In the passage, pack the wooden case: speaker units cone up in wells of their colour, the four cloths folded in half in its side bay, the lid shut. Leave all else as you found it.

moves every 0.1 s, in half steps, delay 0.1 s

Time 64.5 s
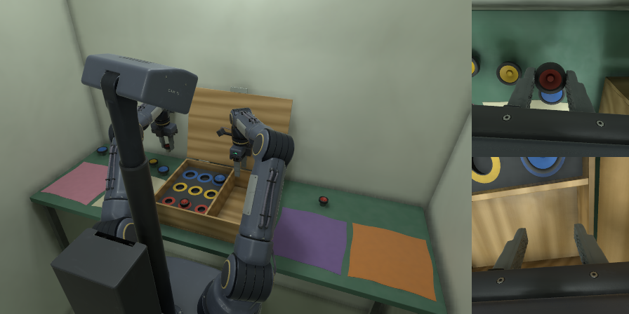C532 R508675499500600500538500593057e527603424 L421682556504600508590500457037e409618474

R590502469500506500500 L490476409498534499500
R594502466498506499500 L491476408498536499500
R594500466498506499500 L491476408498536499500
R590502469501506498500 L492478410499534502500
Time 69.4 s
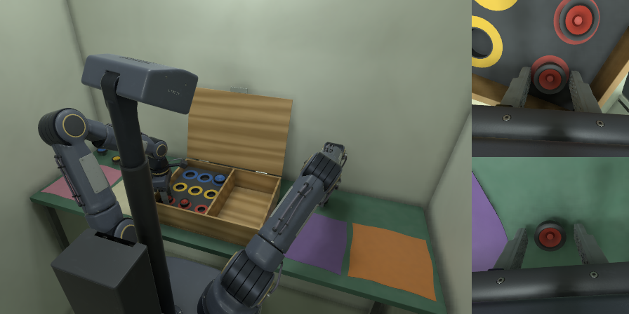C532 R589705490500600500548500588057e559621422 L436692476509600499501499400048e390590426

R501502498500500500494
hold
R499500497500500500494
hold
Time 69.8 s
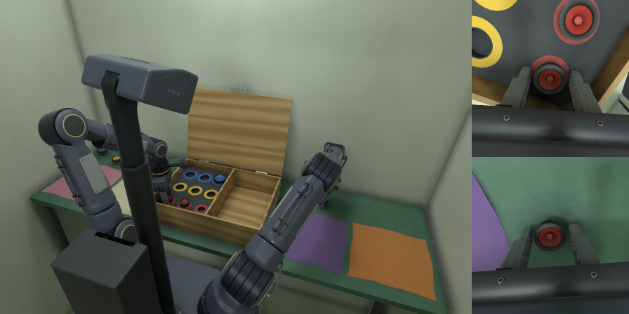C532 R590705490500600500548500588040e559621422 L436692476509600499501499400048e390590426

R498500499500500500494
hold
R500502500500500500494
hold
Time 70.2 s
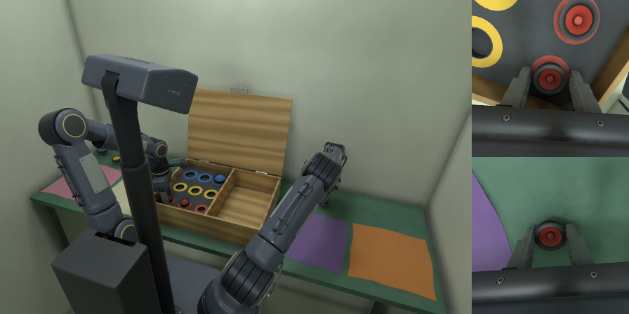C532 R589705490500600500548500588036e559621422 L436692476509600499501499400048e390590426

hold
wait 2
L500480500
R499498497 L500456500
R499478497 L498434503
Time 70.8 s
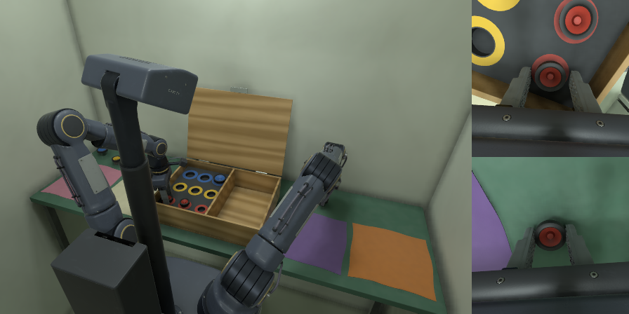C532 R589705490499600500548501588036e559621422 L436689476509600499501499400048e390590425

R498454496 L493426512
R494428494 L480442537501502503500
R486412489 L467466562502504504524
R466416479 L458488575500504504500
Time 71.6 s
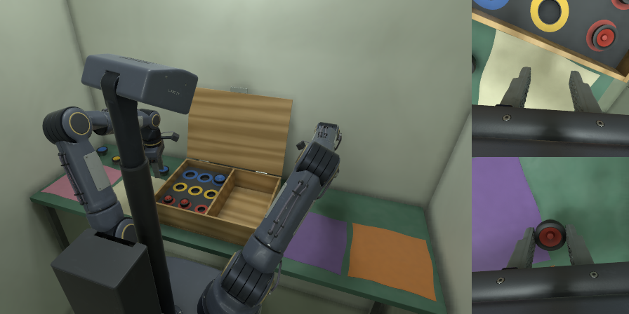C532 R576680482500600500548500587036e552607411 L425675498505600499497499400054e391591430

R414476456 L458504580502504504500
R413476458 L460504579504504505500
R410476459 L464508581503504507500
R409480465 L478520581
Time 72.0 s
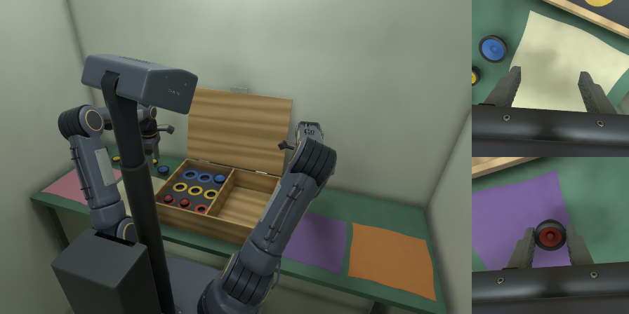C532 R555674472500600500548500587036e545596397 L415676518501600500494500400072e394596446

R406486473 L490532581
R405494483 L504540578
R400498490 L512550576
R401500493 L513562562
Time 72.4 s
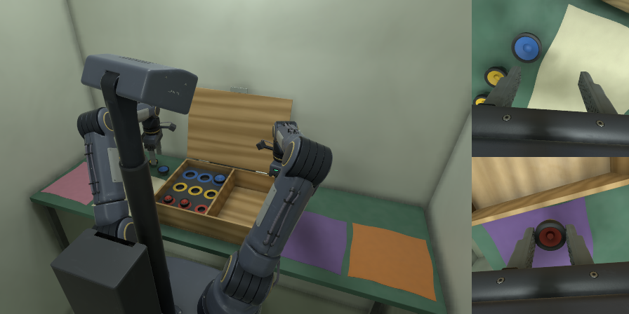C532 R538672468500600500548500587036e541593393 L415683533500600500493500400072e397603457

R401500493 L509570546
R401500493 L506572525
R398500493 L504572509
R404500492 L500550500
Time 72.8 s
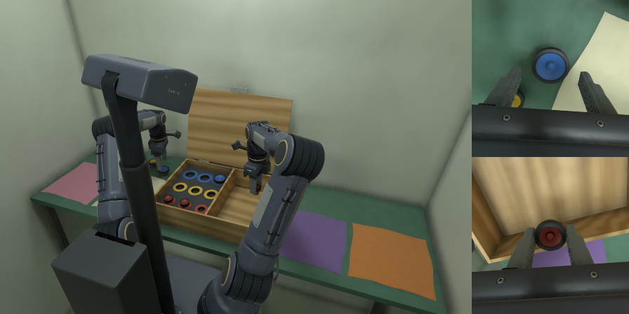C532 R516672467500600500548500587036e537591394 L417697542500600500493500400072e401613469

R402500491 L501532498
R399500492 L501520498
R398502493 L499516497
R403502494
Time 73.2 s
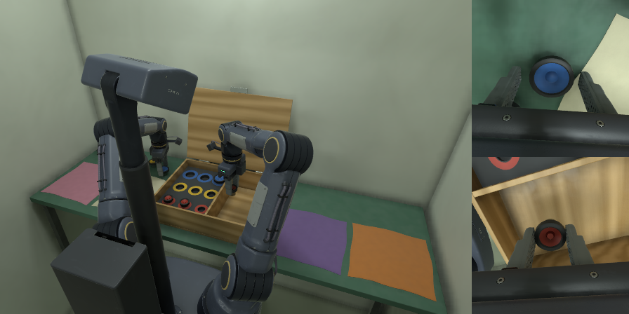C532 R495672466500600500548500587036e531591399 L417704542500600500494500400072e401616471

R401502493 L501502498500502500500
R404508492
R413520493
R440544494
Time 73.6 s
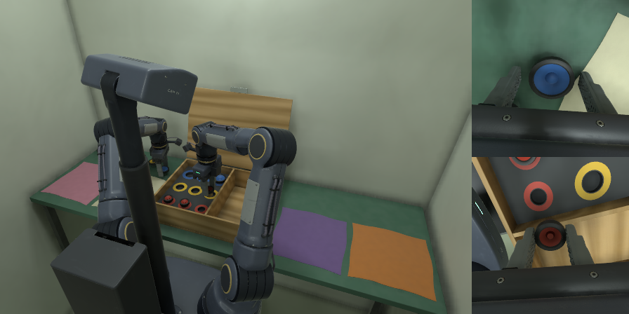C532 R475673465500600500548500588036e523592406 L417705542500600500493500400072e401616471

R469562497
R494560499
R500546500
R501526498
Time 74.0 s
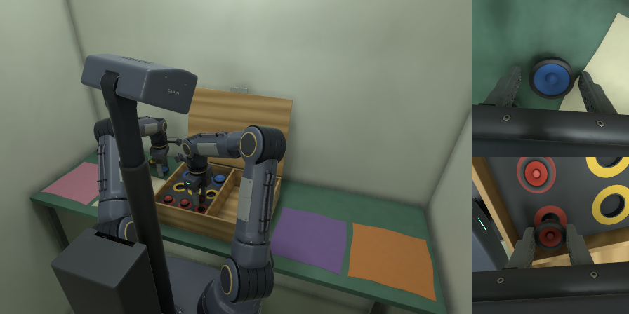C532 R469685465500600500548500587036e518594412 L417705542500600500493500400072e401616471

hold
hold
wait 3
R502504497
R502508497
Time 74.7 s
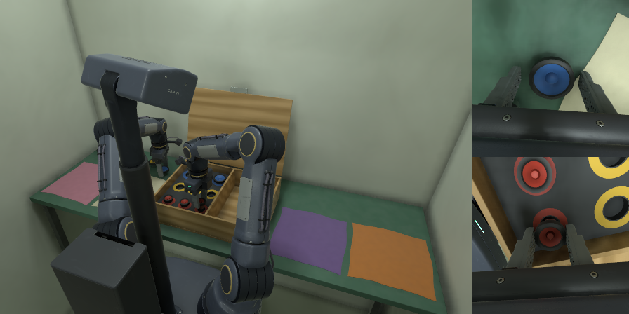C532 R469687465500600500548500587036e517594413 L417705542500600500493500400072e401616471

R502510497
R501510498
R501510498
R501510498
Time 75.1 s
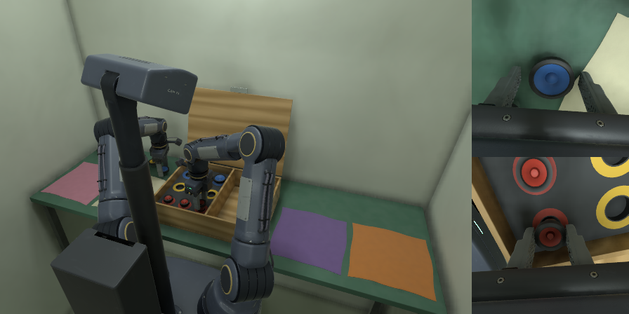C532 R469689464500600500548500588036e517595414 L417705542500600500493500400072e401616471

R499510497
R499512497
R499512497
R500510500
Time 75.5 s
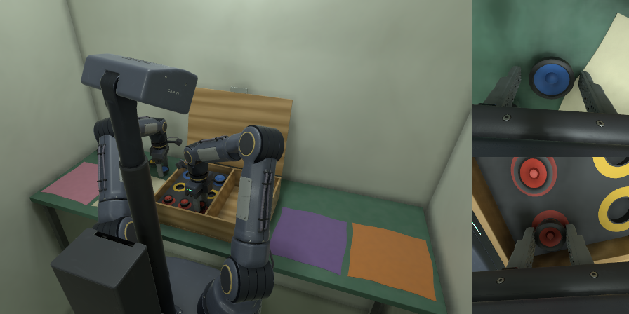C532 R469691464500600500548500588036e517595415 L417705542500600500493500400072e401616471

R501510498
R501510498
R499508497
R501500498
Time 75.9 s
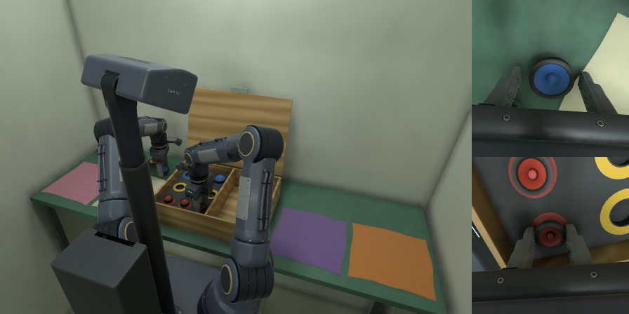C532 R469692464500600500548500588036e517595415 L417704542500600500493500400072e401616471

hold
hold
R499502497
hold
hold
R499502497500500500511 L501500498500500500494
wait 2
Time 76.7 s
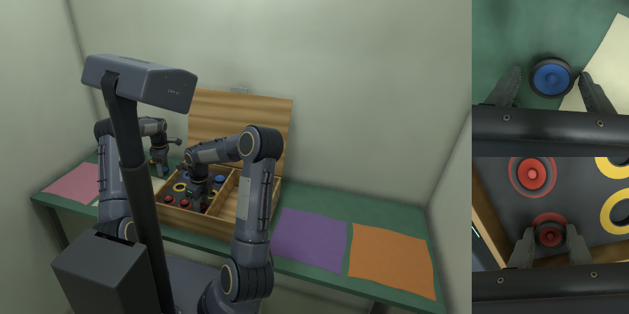C532 R469692464500600500548500588036e517595415 L417705542500600500493500400072e401616471

hold
L499500497500500500494
hold
L498500499500500500494
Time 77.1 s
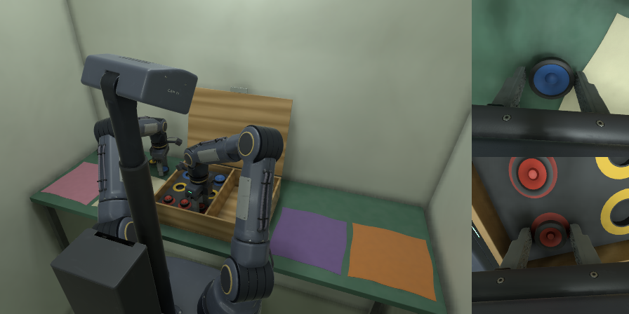C532 R469692464500600500548500588047e517595415 L417705542500600500493500400060e401616471

hold
L501500498500500500494
hold
L501500498502500501494
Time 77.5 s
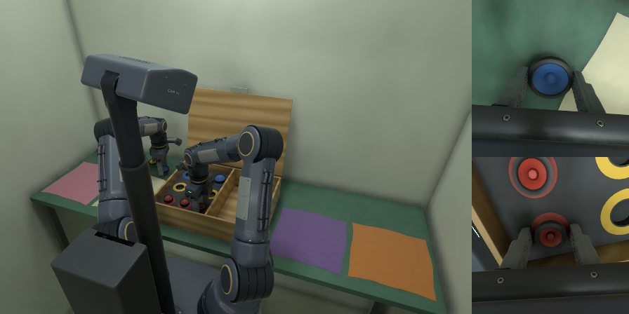C532 R469692464500600500548500588047e517595415 L417704542500600500493500400053e401616471

hold
hold
R501476498
R501450498
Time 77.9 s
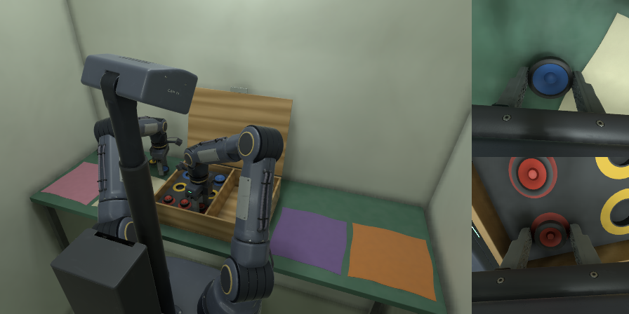C532 R469691464500600500548500587047e517595415 L417704542500600500493500400053e401616471

R504424498
R511414493500502500500
R528428485500514500500
R544454478500526500500 L499498497
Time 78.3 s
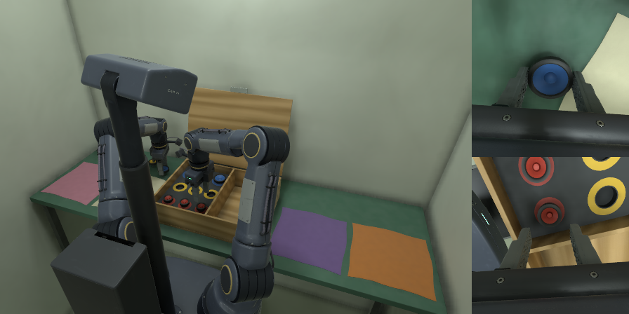C532 R471676464500600500550500587047e519592409 L417704542500600501493501400053e401616471

R562476472500534500500 L499480497
R571490469500536500500 L500456496
R573494465500536500500 L500430493
R576494465500538500500 L498414492
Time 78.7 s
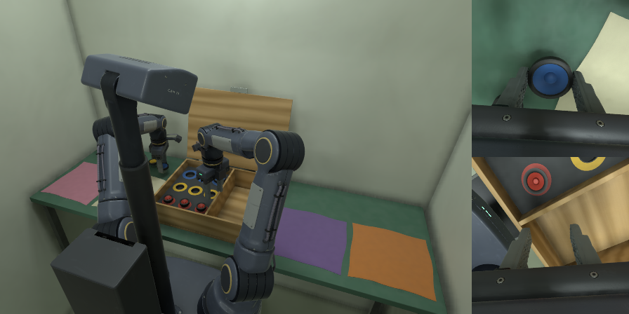C532 R484671458499600500569500572047e526589398 L417699542500600501493501400053e401614470

R576492465500538500500 L503408488
R576492465498538499500 L511414479498502499500
R574494464498538499500 L529430461498514499500
R573494465500538500500 L544450447500528500500
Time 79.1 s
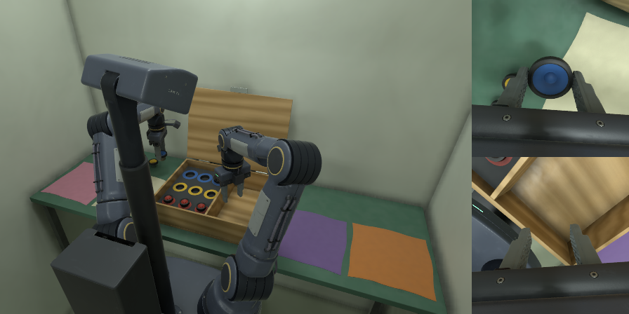C532 R502669450499600500588500547047e533588381 L419678537500600500489500401053e401606462

R575494466501536498500 L558466440500534500500
R575494466499536497500 L566474440500532500500
R575494466498536499500 L575484448500522500500
R573494465500536500500 L582492459
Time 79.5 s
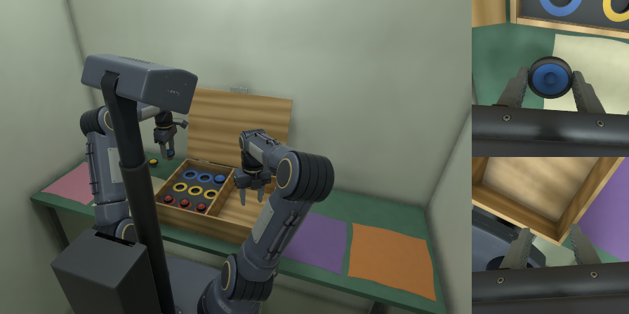C532 R516667444500600500597500525047e535588372 L431673526500600501469501405053e401601456

R575494466500538500500 L588498465
R573494465498538499500 L587500469
R573494465498538499500 L590500473
R572494467501536498500 L588502472
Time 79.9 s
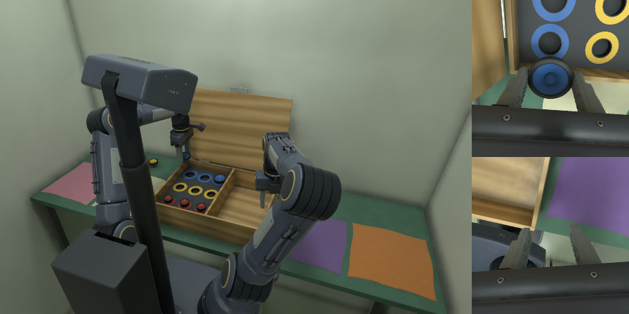C532 R532666437500600500600500497047e536589362 L449672519500600501467501406053e406599454

R568494469501534498500 L585510473
R560494471500530500500 L576522476
R546496479498524499500 L550544484
R533498485498516499500 L521560492
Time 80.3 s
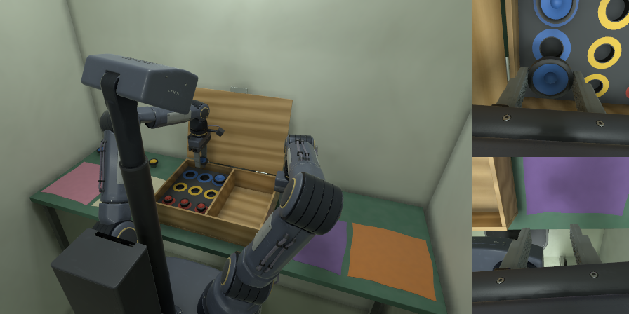C532 R546664431500600500596500473047e535590355 L467675514500600501467500406053e415600457

R517500492500508500500 L504560498
L500542500
L498522499
hold
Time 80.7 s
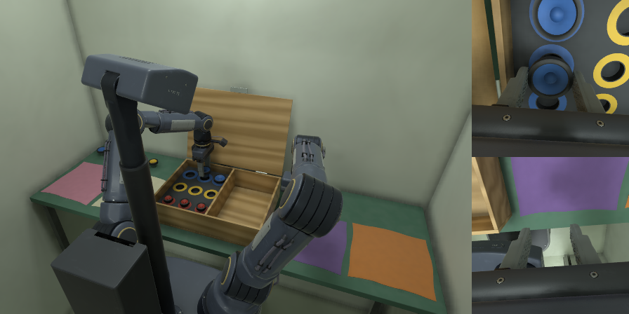C532 R549664429500600500595500468047e535590354 L468686514500600501467500406053e417603459

hold
hold
L501502498
L499506497
L499510497
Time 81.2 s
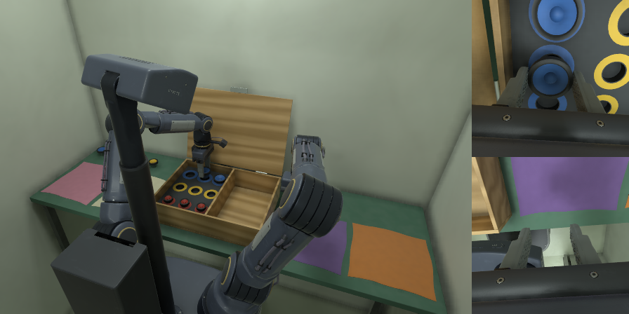C532 R549664429500600500595500468047e535590354 L468687514500600501467501406053e417603460

L498510499
L498510499
L499510497
L499510497
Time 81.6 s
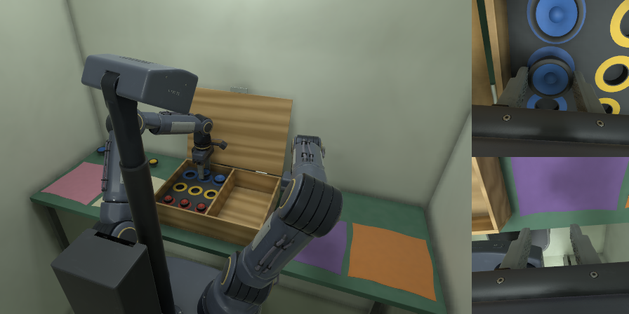C532 R549664429500600500595500468047e535590354 L468689514500600501467501406053e417603460

L498510499
L498512499
L498512499
L500512500
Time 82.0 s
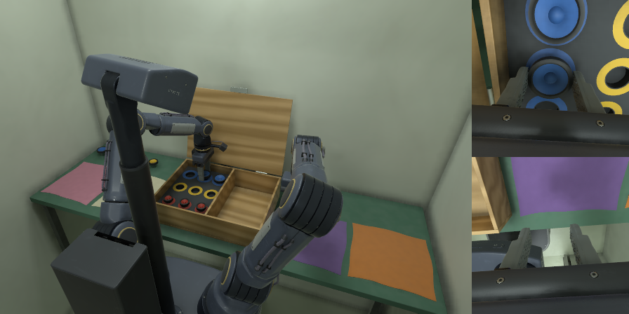C532 R549664429500600500595500468047e535590354 L468691513500600501467501406053e417604461

L500510500
L499508497
L498500499
hold
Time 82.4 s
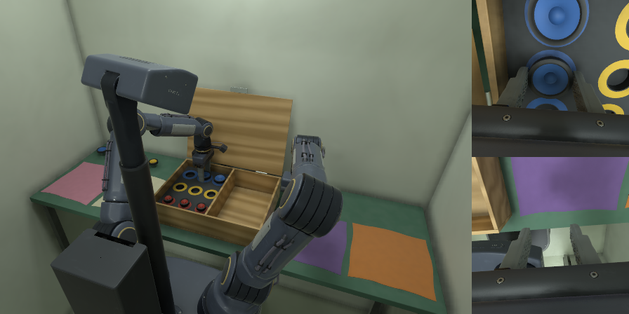C532 R549664429500600500595500468047e535590354 L468692514500600501467501406053e418604461

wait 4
L501502498500500500510
L501502498500500500509
hold
hold
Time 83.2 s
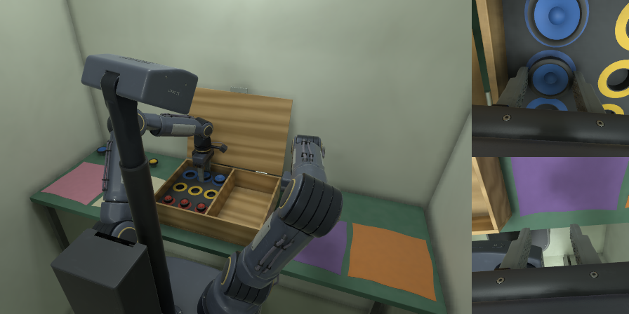C532 R549664429500600500595500468047e535590354 L468692513500600500467500406060e418604461

L498500499
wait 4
L499480497
L497454498
L488430500
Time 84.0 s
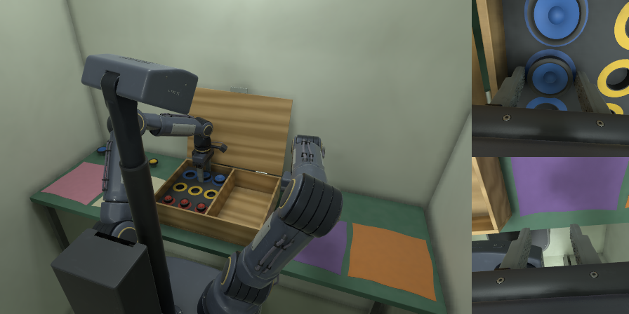C532 R549664430500600500595500468047e535590354 L468689513500600501467501406062e417603460

L475424506
L448446515
L422476527500500500504
L407494532
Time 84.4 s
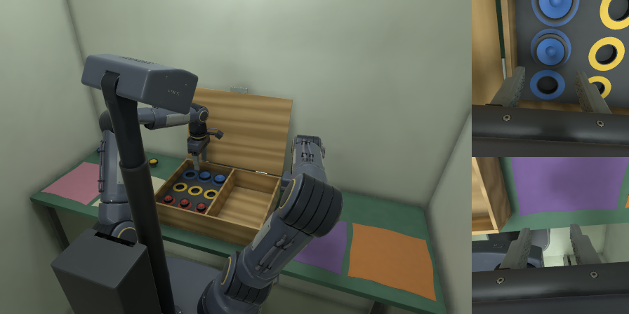C532 R549664429500600500595500468047e535590354 L463677515500600501467501406062e413600456

L405500533
L406504531
L407504532
L409504533
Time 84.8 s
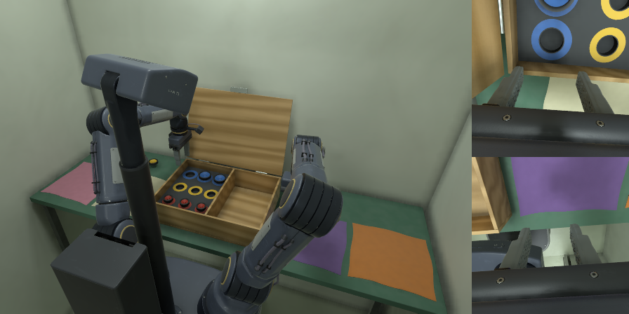C532 R549664429500600500595500468047e535590354 L443676522500600500467501406066e405600455

L410506536
L417514547499500502500
L425522557
L435528568
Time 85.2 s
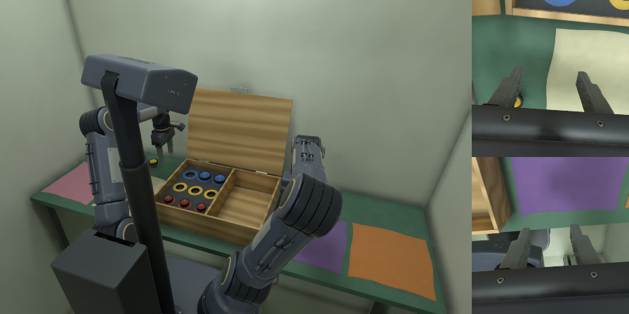C532 R549664429500600500595500468047e535590354 L424677530500600500467500406066e399603458

L440532571
L445534574
L445536574
L449546567
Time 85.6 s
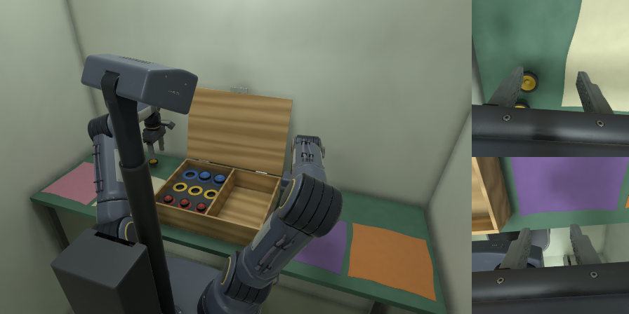C532 R549664429500600500595500468047e535590354 L411683545500600499467499406066e399614469

L457556554
L474566534
L489570514
L498556503
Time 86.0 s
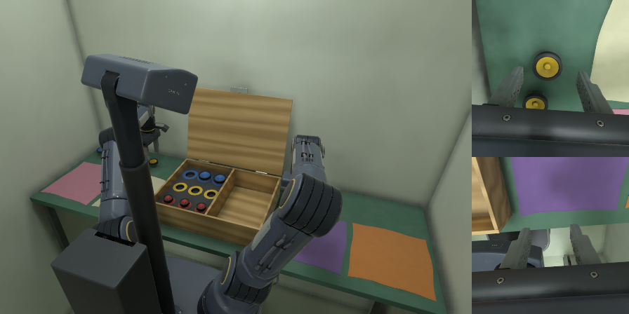C532 R549664430500600500595500468047e535590354 L402695557500600499467499406066e399629480

L500536500
L501522498
L501516498
hold
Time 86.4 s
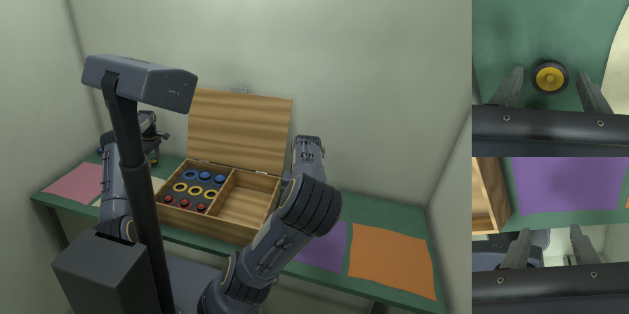C532 R549664430500600500595500468047e535590354 L402704558500600500467500406066e398632481

hold
hold
L498500499500500500494
hold
hold
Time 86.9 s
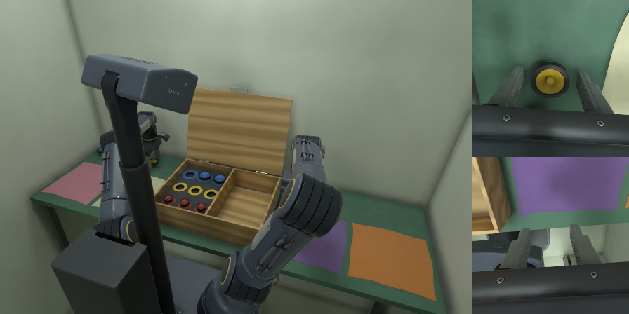C532 R549664430500600500595500468047e535590354 L402705558500600500467500406066e398632481

L501500498
L501500498500500500494
hold
L501500498500500500494
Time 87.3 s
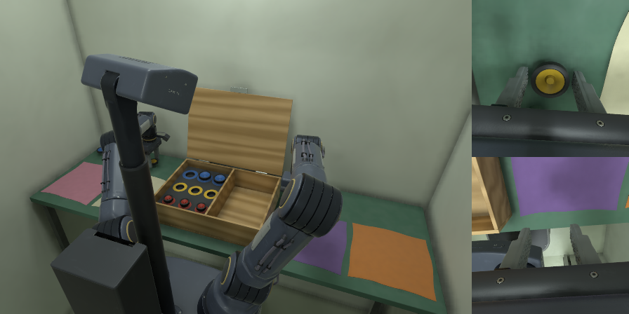C532 R549664430500600500595500468047e535590354 L402705558500600500467500406054e398632481

hold
L498502499500500500494
L498502499
L498502499500500500494
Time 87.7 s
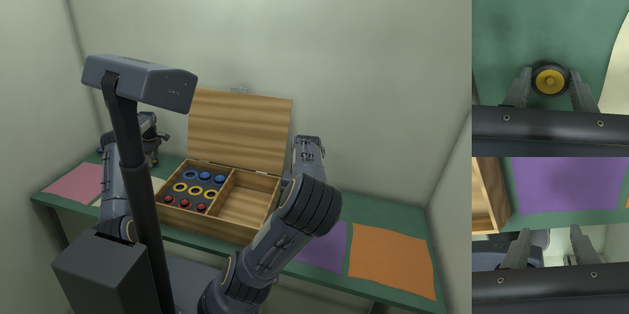C532 R549664429500600500595500468047e535590354 L402705558500600500467500406045e398632481

hold
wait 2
L499478497
L499454494
L505426489
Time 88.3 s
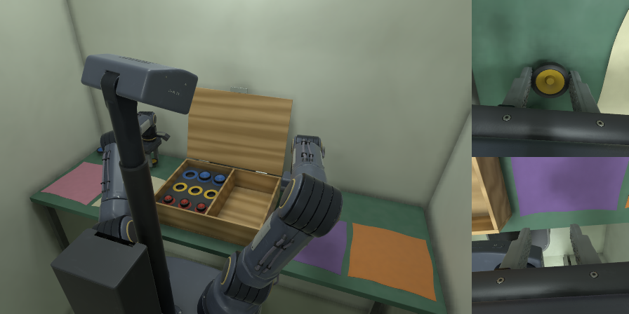C532 R549664430500600500595500468047e535590354 L402703558500600499467499406045e398632481

L511416479
L526424457
L542444439
L551456428
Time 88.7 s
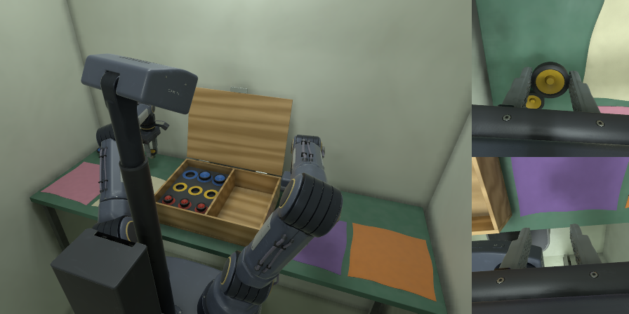C532 R549664430500600500595500468047e535590354 L404687553500600500467500406045e399622475

L554460425501500498500
L554462425
L555462423
L558466425
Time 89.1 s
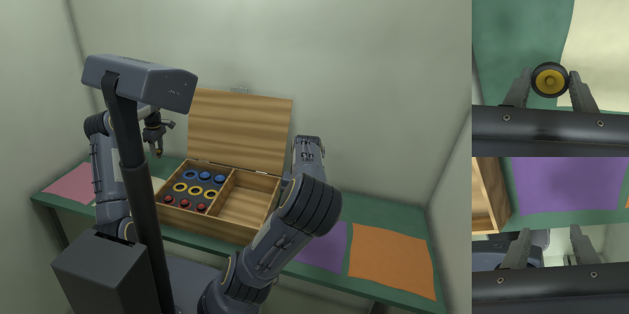C532 R549664429500600500595500468047e535590354 L416679538500600501467501406045e398607462

L561474427
L567484433
L575490436
L577496440
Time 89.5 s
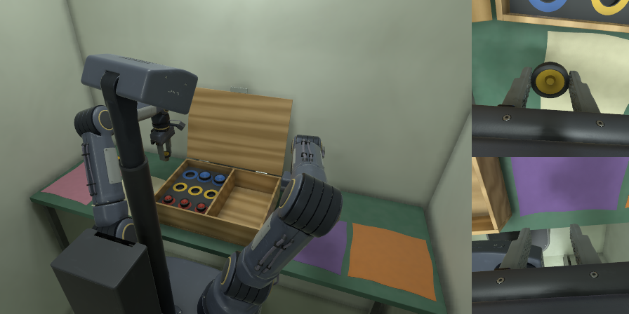C532 R549664429500600500595500468047e535590354 L429673522500600501467501406045e399599452

L578500438
L580500439
L580500439
L579500441
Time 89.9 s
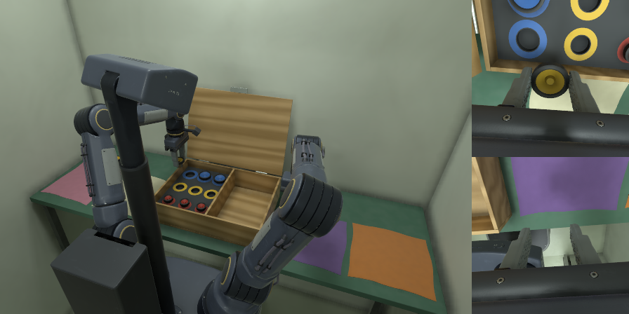C532 R549664429500600500595500468047e535590354 L446672510500600501467501406045e402595447

L576500441
L576502441
L580502439
L576508441
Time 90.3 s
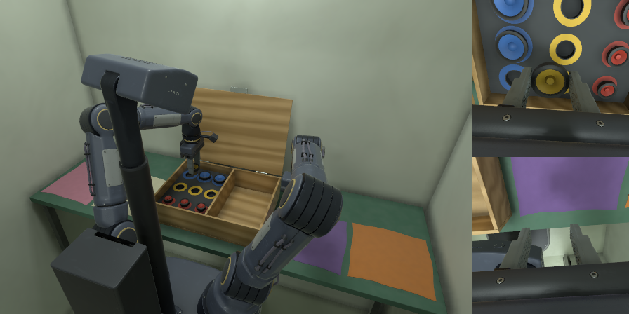C532 R549664429500600500595500468047e535590354 L463672497500600501467500406045e407594445

L571520445
L545544465
L520564482
L506562494
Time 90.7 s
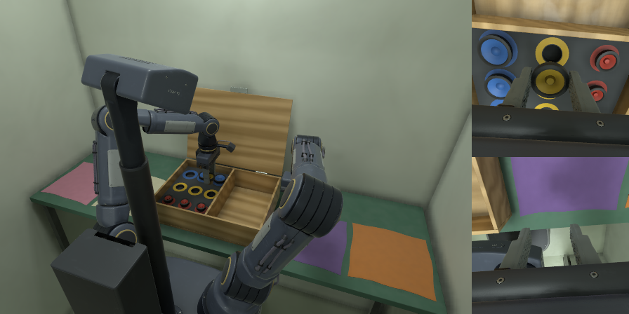C532 R549664429500600500595500468047e535590354 L477679486500600500467500406045e415595448

L501544498
L498524499
hold
hold
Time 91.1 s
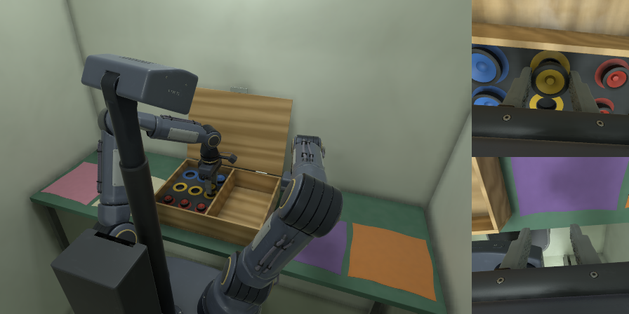C532 R549664429500600500595500468047e535590354 L477687486500600500467500406045e416596449

hold
L498502499
L497506501
L497508501
L498510499
